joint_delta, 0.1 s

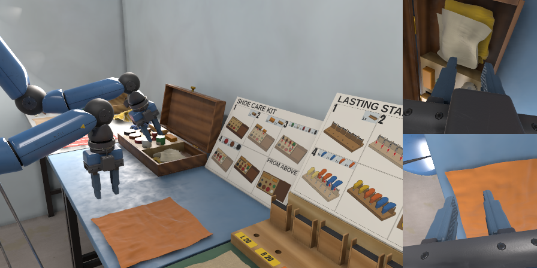R joints -5 -13 119 0 -107 95, 349 -191 97, 0 0 -100, 100 1 0, 39. L joints -15 21 83 -6 -82 -76, 629 93 132, 38 1 -92, -92 1 -38, 38. Torso joints 722. Base. Camera 105 -1068 548, 51 80 -31, 84 -54 0

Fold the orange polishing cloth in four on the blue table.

L500503500501492500500 B500500500
